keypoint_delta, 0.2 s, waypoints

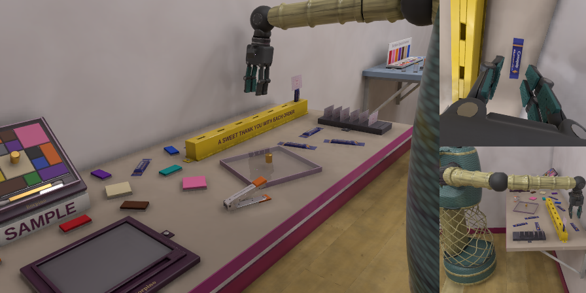R 113 280 1307, -12 99 -2, -68 -7 73, 41. Base. Camera 388, -2 35 94, 100 5 0

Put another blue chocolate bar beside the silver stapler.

R470542502530499508518506497
